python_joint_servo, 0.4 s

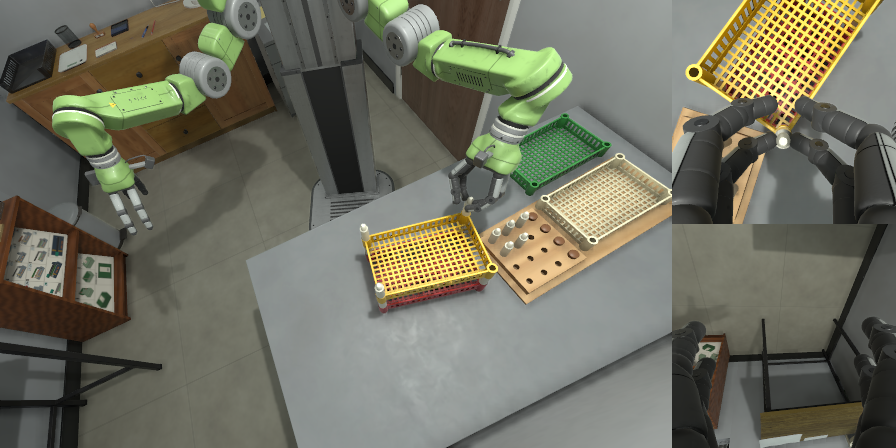R joints 34 -20 75 61 138 122 74, 468 -454 232, 25 -16 -96, 85 51 13, 126, tips 18 -74 147, 18 74 147, -18 74 147, -18 -74 147. L joints 37 -18 79 42 70 -120 55, 505 360 207, 35 -34 -87, -71 -71 -1, 13, tips 18 16 144, 18 -13 145, -18 -13 146, -18 13 146. Torso joints 813. Base. Camera 882 189 807, -49 -17 -86, -2 98 -18
right.servo_j([0.588, -0.357, 1.315, 1.058, 2.415, 2.126, 1.296])
right.gripper.move(0.126)
right.move_thumb(0.018, -0.074, 0.147)
right.move_index(0.018, 0.074, 0.147)
right.move_middle(-0.018, 0.074, 0.147)
right.move_ring(-0.018, -0.074, 0.147)
left.servo_j([0.637, -0.315, 1.381, 0.741, 1.227, -2.097, 0.958])
left.gripper.move(0.013)
left.move_thumb(0.018, 0.016, 0.144)
left.move_index(0.018, -0.013, 0.145)
left.move_middle(-0.018, -0.013, 0.146)
left.move_ring(-0.018, 0.013, 0.146)
torso.move(0.813)
base.move(0.000, 0.000, 0.000)

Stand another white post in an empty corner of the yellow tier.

right.servo_j([0.589, -0.359, 1.316, 1.060, 2.415, 2.126, 1.295])
left.servo_j([0.639, -0.318, 1.385, 0.740, 1.233, -2.102, 0.960])
left.gripper.move(0.031)
left.move_thumb(0.018, 0.023, 0.147)
left.move_index(0.018, -0.024, 0.147)
left.move_middle(-0.018, -0.022, 0.147)
left.move_ring(-0.018, 0.022, 0.147)
